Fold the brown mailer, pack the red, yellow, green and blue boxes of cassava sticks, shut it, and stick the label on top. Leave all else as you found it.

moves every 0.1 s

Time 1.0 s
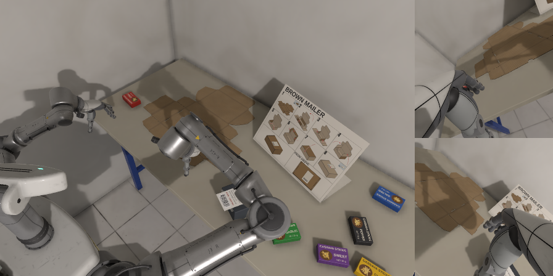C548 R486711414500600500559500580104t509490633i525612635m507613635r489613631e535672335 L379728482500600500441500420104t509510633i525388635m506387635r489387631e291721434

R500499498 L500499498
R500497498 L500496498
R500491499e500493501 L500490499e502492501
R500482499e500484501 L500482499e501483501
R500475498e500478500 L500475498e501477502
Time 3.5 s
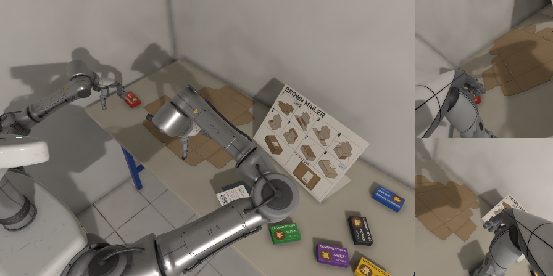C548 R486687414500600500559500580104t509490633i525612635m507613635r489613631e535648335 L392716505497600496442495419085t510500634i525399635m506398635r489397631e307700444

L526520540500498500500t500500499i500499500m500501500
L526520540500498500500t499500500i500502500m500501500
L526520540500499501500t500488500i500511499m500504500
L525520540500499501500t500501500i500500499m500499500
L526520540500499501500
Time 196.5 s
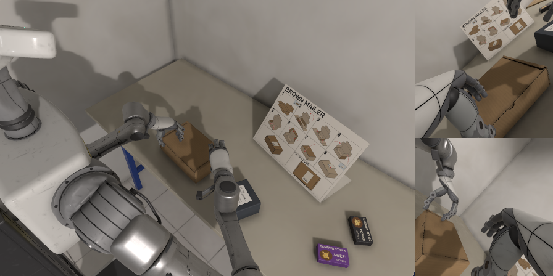C548 R505715418504576564488436576070t512508634i525595635m506594635r489595631e521685283 L458731458506600503410507456056t513485634i525414635m506413636r489413632e358720419

R494506482501518501500t502511500i500489500m500489500r500489500 L497484515500517499500t500499500i500502500m500504500r500505500
R494507482500519501500t502511500i500489500m500489500r500489500 L497487519499518499500t501489498i500506499m500503499r500505500
R495507481500519501500t502510500i500489500m500489500r500489500 L497490521499519500500t500501500i500502500m500502500r500502500
R495507481500519502500t501509500i500489500m500489500r500489500 L497492522500519499500t500497500i500504500m500505500r500504500
R495507481501519502500t501508501i500495500m500495500r500495500e467521489 L497494522500519499500t500499500i500501500m500501500
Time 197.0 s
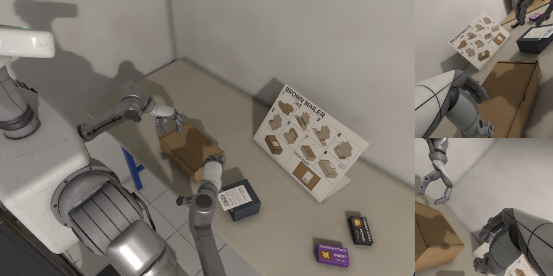C548 R503719408522577560516436575037t514524634i525578635m506577635r489577631e508694274 L457726468507600501401507488044t514480634i525420635m506419635r489420632e353712440

R495507481501519501500t500501500i500495500m500495500r500495500e465521492 L496495522500518499500t502479496i499511498m500505499
R495508481500520501500t500502500i500497500m500498500e463521494 L497495523499518499500t500500501i500501500m500501500
R495508481500520501500t500503500 L497495523499518499500t500499500i500501500
R495507481500519501500t501516497i499493499m500496499 L497496523500519499500t498509502i501495501m500500501
R496507481500519501500t500501500i500499500m500499500 L497496523500519499500
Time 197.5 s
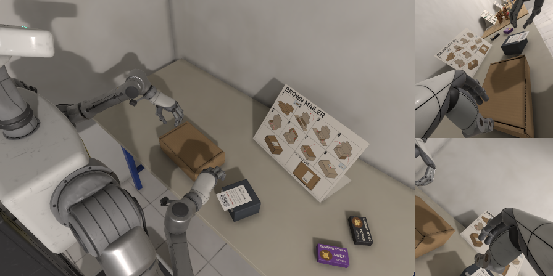C548 R502723398539577550542436564022t516534633i525571635m506572635r489574631e488704270 L456724480508600499403508522037t514475634i525423635m506421636r489421632e350700457

R496507481500519501500m500501500 L498495522500518499500
R496507482500520501500e461517504 L498496521500517499500
R496507482500520501500m500501500 L498496518499515499500
R496507482500519501500 L498496515499513500500
R496508482500518502500 L499497508500508500500
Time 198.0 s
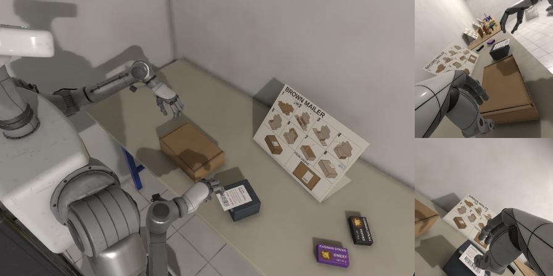C548 R501726389551578537562437547030t515528634i525573635m506574635r489574631e468712271 L455723489508600496412509546039t514477634i525422635m506422636r489421632e353690468

R496507483500518502500 L499498502
R497506484500517501500
R498505487500514501500
R499504492500508500500
hold
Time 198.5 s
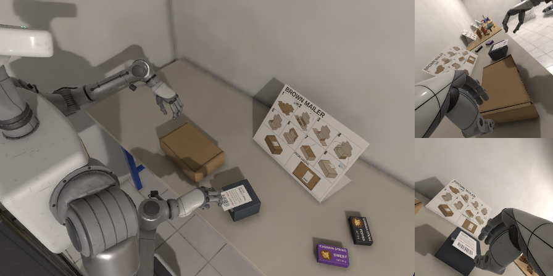C548 R500729382557579523573438530030t515528634i525573635m506574635r489574631e454715275 L455722490508600496413509548039t514477634i525422635m506422636r489421632e354689469

R500500499500501500500
hold
hold
hold
hold
Re505500500
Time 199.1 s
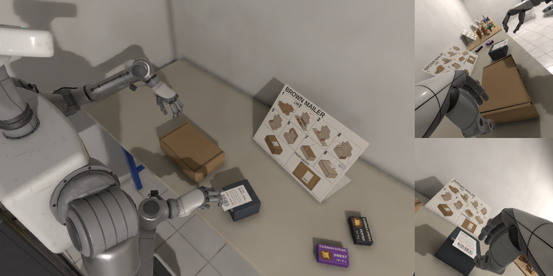C548 R500729382557579523573439529030t515528634i525573635m506574635r489574631e453715275 L455722490508600496413509548039t514477634i525422635m506422636r489421632e354689469

R501500498
hold
hold
hold
R499507502502500496500
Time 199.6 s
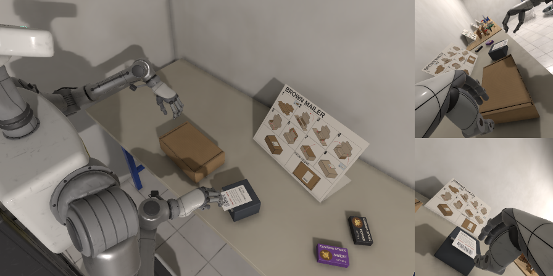C548 R500729382558578523573438529030t515528634i525573635m506574635r489574631e454715275 L455722490508600496413509548039t514477634i525422635m506422636r489421632e354689469

R500515505504499491500
R502521507505499488500
R503523507505499488500
R505522509505500488500
R509519510505500488500
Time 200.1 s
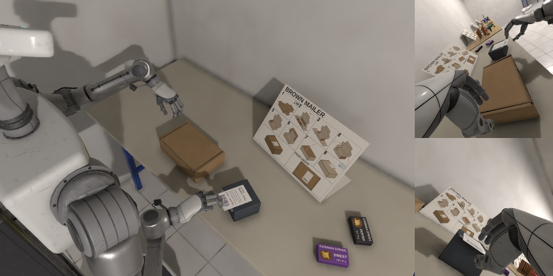C548 R502740386573562529557422523030t515528634i525573635m506574635r489574631e458716278 L455722490508600496413509548039t514477634i525422635m506422636r489421632e354689469

R513513509504500492500
R516507507
R515501506
R512500504
R507499501
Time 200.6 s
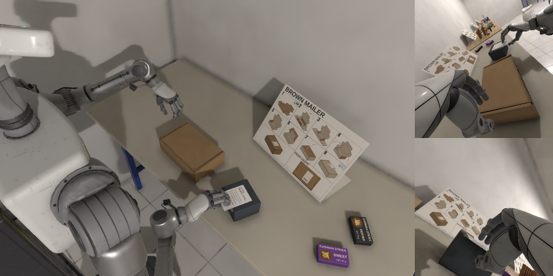C548 R510742390576558531553418522030t515528634i525573635m506574635r489574631e464717284 L455722490508600496413509548039t514477634i525422635m506422636r489421632e354689469

hold
hold
R499499499500500499500
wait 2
Rt500501500i500499500m500499500r500498500
Rt501504500i500496500m500495500r500495500
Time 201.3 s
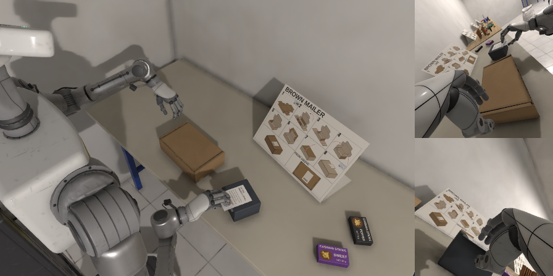C548 R510742390576557531553418522029t515528634i525573635m506573635r489573631e464717284 L455722490508600496413509548039t514477634i525422635m506422636r489421632e354689469

hold
Rt501504500i500496500m500495500r500495500
Rt500503500i500496500m500495500r500495500
Rt500503500i500496500m500495500r500495500
Rt500503500i500495500m500495500r500495500
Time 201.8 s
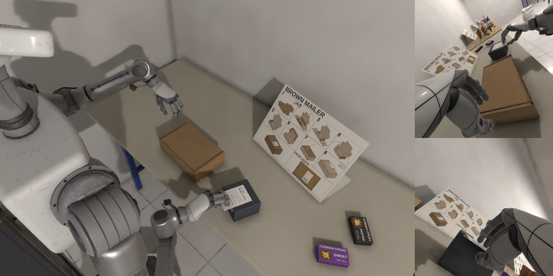C548 R510742390576557531553418522017t516533634i525567635m506566635r489566631e464717284 L455722490508600496413509548039t514477634i525422635m506422636r489421632e354689469

Rt501503500i500495500m500495500r500495500
Rt501503500i500495500m500495500r500495500
Rt501503500i500495500m500495500r500495500
R500500499t501503501i500495500m500500499r500495500
Rt501503500m500500499r500496500
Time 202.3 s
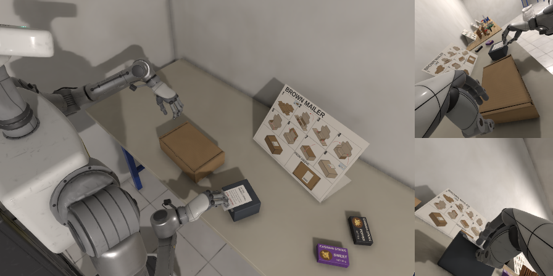C548 R510742390576557531553418522007t516538634i526560636m506561635r489558632e464717284 L455722490508600496413509548039t514477634i525422635m506422636r489421632e354689469

Rt501504500i499500499
Rt501505500i499500499r500499500
hold
Rt500502499i500496499r500498499
Rt500504498i499494499m500499500
Rt500504498r500497499
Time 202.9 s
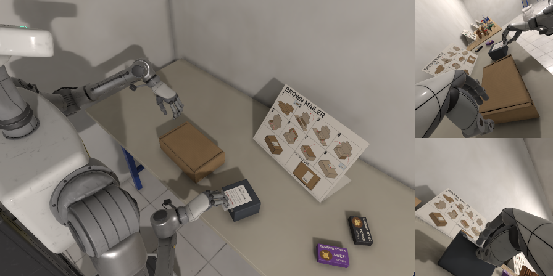C548 R510742390576557531553418522004t517540634i525560636m506561635r489557632e464717284 L455722490508600496413509548039t514477634i525422635m506422636r489421632e354689469

Rt500505499m500498500
Rt500506499
R500500498t500506498
R497495497t500506498
R493490496
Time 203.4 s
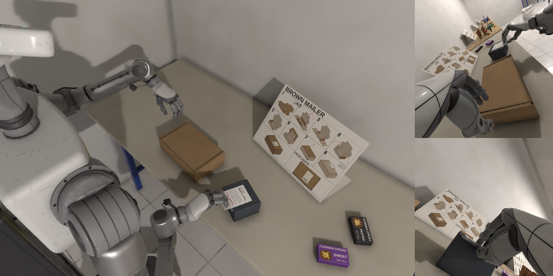C548 R510741390576557531553418522000t517543634i525559636m507560635r489557632e464717283 L455723490508600496413509548039t514477634i525422635m506422636r489421632e354689469

R487483494t499503499r500497499
R482477492t499502499
R483474492t499502499i500497499r500499500e494498492
R485473493t499502499e495499493
R487472494t499502499i500499499e494499494
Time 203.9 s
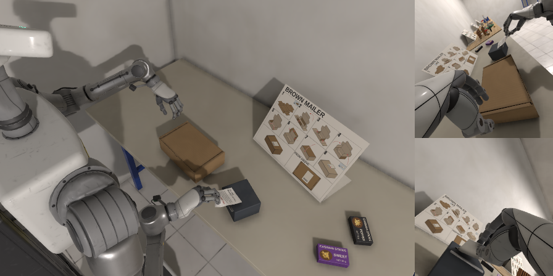C548 R502729387576557531553418522000t517543633i525556635m506560635r489555631e460716279 L455722490508600496413509548039t514477634i525422635m506422636r489421632e354689469

R489471494500500500500t498503499r500499500
R490469494t498503500i500499500
R490469495t498502500m500499499
R491471495t498502499
R494475496t498503499i500497499m500498499
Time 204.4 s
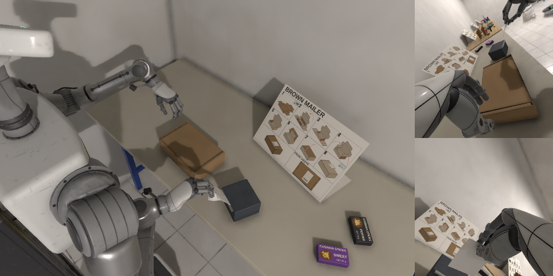C548 R497715385576558531553418522000t517544634i525557635m507559635r489554631e455716277 L455722490508600496413509548039t514477634i525422635m506422636r489421632e354689469

R497485498t498503499r500499500
Rt498503499m500499500
Rt498503499
Rt498503499
R499499500t498503499
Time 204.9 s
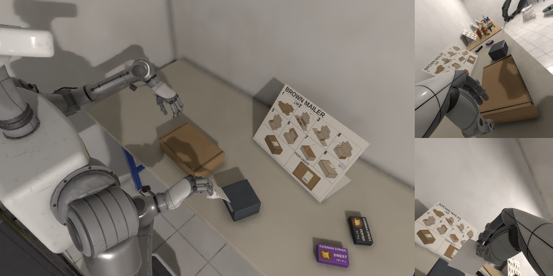C548 R496711385576557531553418522000t517543634i525556635m507559635r489553631e454716277 L455722490508600496413509548039t514477634i525422635m506422636r489421632e354689469

R494498512501498499500t498503499
R489498527502496498500t497503499
R485498539502495497500t497503499e503511535
R483498544502494497500t497503499e504511540
R482497547502494497500t497503499e502509542
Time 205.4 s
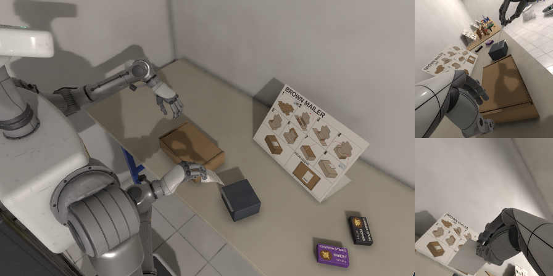C548 R490710403576553538548415523000t517543634i525556635m507559635r489553631e455720290 L455723490508600496413509548039t514477634i525422635m506422636r489421632e354689469

R481497547502493497500t497503499
R481496548503493497500t497503499
R481497548503493496500t497503499
R481497548502493496500t497503499
R482497548502493497500t497503499
